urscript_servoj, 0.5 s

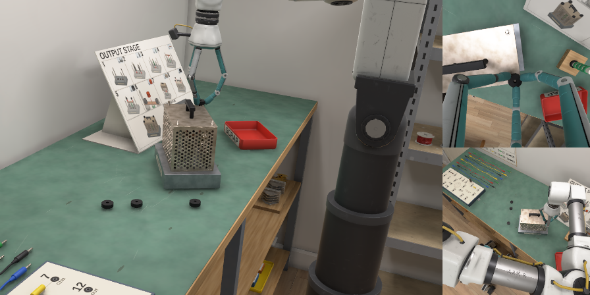R joints 46 68 -56 100 -107 86 -55, 458 -361 175, 0 0 -100, -12 -99 0, 19, tips 0 -18 197, 11 8 197, -14 8 197. Torso joints 541. Base. Camera 8 906 560, 27 -89 -36, -94 -32 9
servoj([0.8092, 1.1790, -0.9688, 1.7407, -1.8684, 1.5011, -0.9652])
rq_move(228)
set_thumb([0.000, -0.018, 0.197])
set_index([0.011, 0.008, 0.197])
set_middle([-0.014, 0.008, 0.197])
set_torso([0.541])
set_base([0.000, 0.000, 0.0000])

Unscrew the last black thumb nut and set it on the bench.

servoj([0.8514, 1.1938, -1.0285, 1.7468, -1.8428, 1.4820, -2.1849])
rq_move(250)
set_thumb([0.000, -0.003, 0.193])
set_index([-0.010, -0.005, 0.188])
set_middle([0.005, -0.006, 0.189])
set_base([0.000, 0.000, -0.0004])
